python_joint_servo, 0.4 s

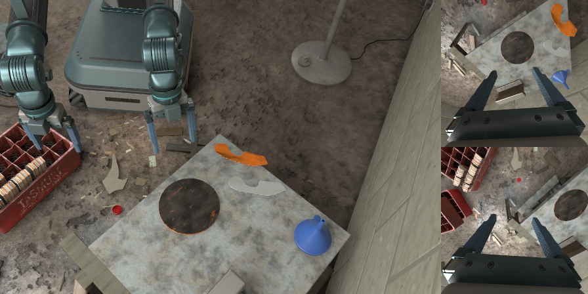R joints -14 177 207 0 -90 14, 813 14 581, 0 0 -100, 0 100 0, 80. L joints 7 126 165 -4 -77 20, 784 283 587, 20 10 -97, -45 89 0, 80. Torso joints 331. Camera 1325 374 1386, -56 2 -83, -5 100 6
right.servo_j([-0.237, 0.177, 0.207, 0.000, -1.571, 0.237])
right.gripper.move(0.080)
left.servo_j([0.129, 0.126, 0.165, -0.076, -1.353, 0.345])
left.gripper.move(0.080)
torso.move(0.331)

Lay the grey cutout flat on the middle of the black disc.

left.servo_j([0.179, 0.116, 0.155, -0.203, -1.255, 0.594])
